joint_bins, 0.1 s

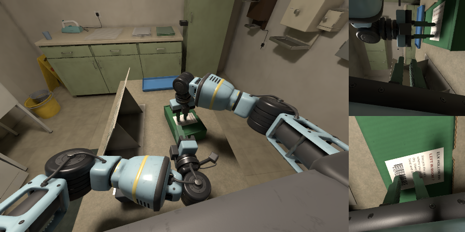R joints 90 24 -74 71 71 -92 39, 584 -165 96, 0 0 -100, 9 -100 0, 26. L joints 83 -4 -104 106 -21 -110 -6, 437 -105 196, 99 -7 -10, -9 21 -97, 14. Torso joints 464. Base. Head -14 46. Camera 154 -19 583, 67 -17 -72, -24 -97 0

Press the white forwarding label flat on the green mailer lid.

127 127 128 127 127 129 128 61 128 128 128 129 128 128 128 33 128 128 128 128 128 128
